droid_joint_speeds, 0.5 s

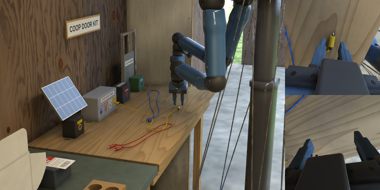R joints 8 11 102 0 -113 -8, 489 -272 122, 0 0 -100, 0 -100 0, 94. L joints -30 -13 112 12 -85 -40, 337 14 43, 10 -29 -95, -94 -33 1, 30. Torso joints 801. Base. Camera -685 2078 732, 50 -82 -27, -86 -52 -1

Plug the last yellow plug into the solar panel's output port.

[0.00, 0.00, 0.00, 0.00, 0.00, 0.00, 0.00, 0.00, 0.00, -0.15, 0.00, 0.15, -0.05, 0.68, 0.000, 0.000, 0.000, 0.000]
